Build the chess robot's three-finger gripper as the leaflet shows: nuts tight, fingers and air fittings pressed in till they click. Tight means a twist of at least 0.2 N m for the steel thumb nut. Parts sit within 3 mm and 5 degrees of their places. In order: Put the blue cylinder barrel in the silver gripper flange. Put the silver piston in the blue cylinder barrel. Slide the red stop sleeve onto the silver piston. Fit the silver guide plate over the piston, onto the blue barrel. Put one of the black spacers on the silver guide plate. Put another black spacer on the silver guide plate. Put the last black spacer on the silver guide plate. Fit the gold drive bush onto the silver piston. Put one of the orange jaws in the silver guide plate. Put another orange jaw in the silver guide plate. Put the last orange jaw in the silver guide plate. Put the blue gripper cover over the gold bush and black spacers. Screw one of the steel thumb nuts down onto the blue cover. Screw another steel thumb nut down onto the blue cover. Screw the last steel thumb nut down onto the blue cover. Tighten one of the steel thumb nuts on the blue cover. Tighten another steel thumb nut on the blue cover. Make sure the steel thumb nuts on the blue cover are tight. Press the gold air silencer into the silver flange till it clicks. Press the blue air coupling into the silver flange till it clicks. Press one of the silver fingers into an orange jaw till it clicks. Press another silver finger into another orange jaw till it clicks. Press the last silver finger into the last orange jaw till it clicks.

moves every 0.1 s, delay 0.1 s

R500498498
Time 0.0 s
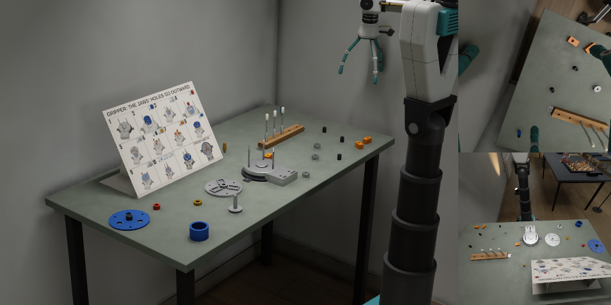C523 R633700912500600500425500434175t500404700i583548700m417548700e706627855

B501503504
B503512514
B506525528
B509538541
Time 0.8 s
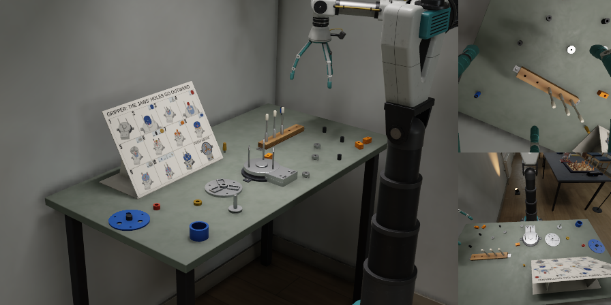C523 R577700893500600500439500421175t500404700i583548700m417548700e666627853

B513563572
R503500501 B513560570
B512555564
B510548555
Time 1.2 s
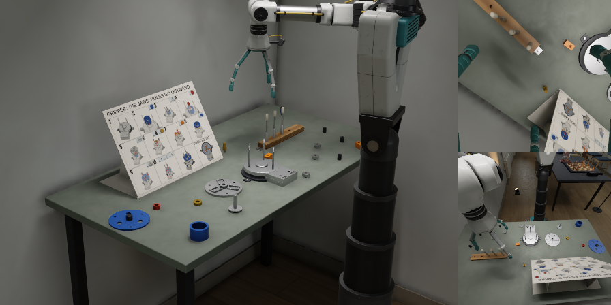C523 R521699861501600500457500410175t500404700i583548700m417548700e616627840

B508539544
B506527532
B504515518
hold
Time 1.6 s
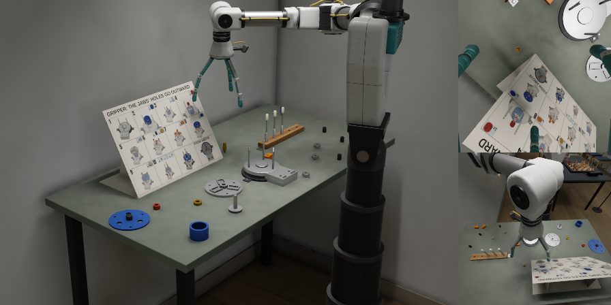C523 R493699838501600500468501405175t500404700i583548700m417548700e587627827

hold
hold
hold
hold
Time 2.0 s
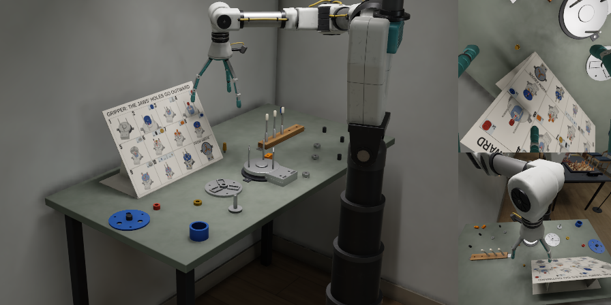C523 R494700840500600500468500405175t500404700i583548700m417548700e585627826

hold
hold
hold
hold
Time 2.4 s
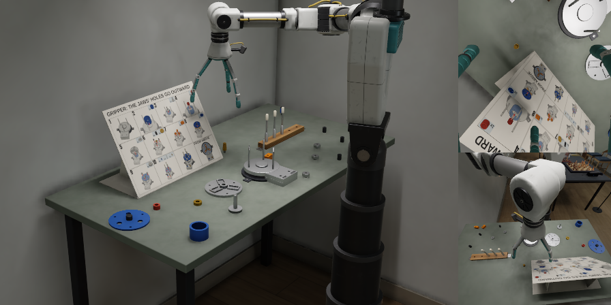C523 R493700838500600500468500405175t500404700i583548700m417548700e585627826

hold
R501491499t500503500i498499500m502499500
R501482498t500508500i493496500m507496500
R501470498t500512500i490494500m510494500
R501464498t500511500i490495500m510495500
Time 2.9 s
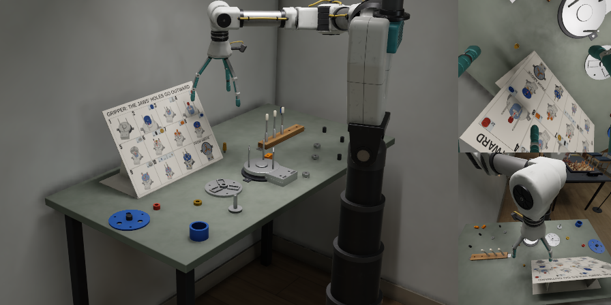C523 R493698838500600500468500405171t500408700i580546700m420546700e585626826

R501464498t500511500i491495500m509495500
R501469499t500511500i491495500m509495500
R501480499t500511500i491494500m509494500
Rt500511500i491494500m509494500
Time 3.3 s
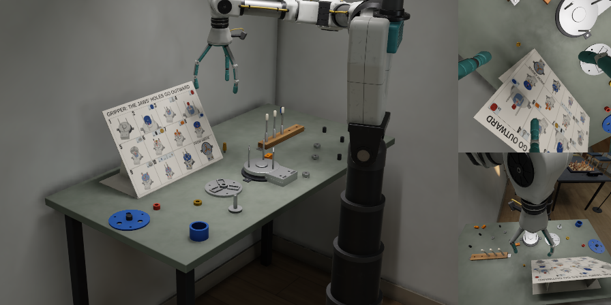C523 R493687838500600500468500405141t500424700i567539700m433539700e584623827

Rt500511500i491494500m509494500
Rt500511500i490495500m510495500
Rt500511500i490495500m510495500
Rt500511500i490495500m510495500
